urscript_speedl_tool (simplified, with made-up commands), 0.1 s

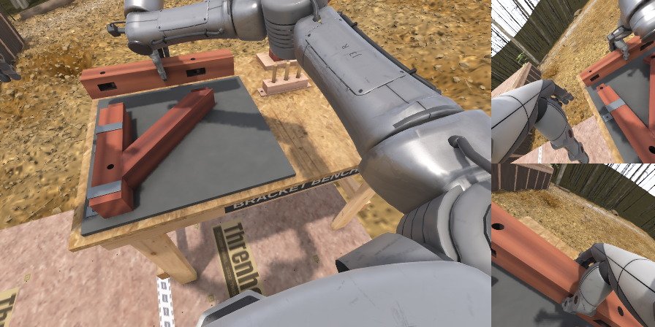R -269 367 669, 1 100 -1, -31 1 95, 57, tips 13 14 134, 24 87 135, 6 88 135, -11 88 131. L -435 226 340, 0 100 0, 40 0 -92, 104, tips 9 10 133, 25 -112 135, 7 -113 135, -11 -113 131. Base. Head -23 52. Camera 482, 0 79 62, 100 0 0

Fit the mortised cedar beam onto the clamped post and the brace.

right: speedl(in_tool([0.004, 0.003, 0.154, 0.00, 0.00, 0.00]), a=5)
right: rq_move(152)
right: set_thumb([0.000, 0.000, 0.010])
right: set_index([0.000, 0.000, 0.000])
right: set_middle([0.000, 0.000, 0.000])
right: set_ring([0.000, 0.000, 0.000])
left: speedl(in_tool([0.005, -0.001, 0.000, 0.00, 0.00, 0.00]), a=5)
left: rq_move(0)
left: set_thumb([0.000, 0.000, 0.000])
left: set_index([0.000, 0.000, 0.000])
left: set_middle([0.000, 0.000, 0.000])
left: set_ring([0.000, 0.000, 0.000])
set_base([0.000, 0.000, 0.00])
set_head([0.00, 0.00])
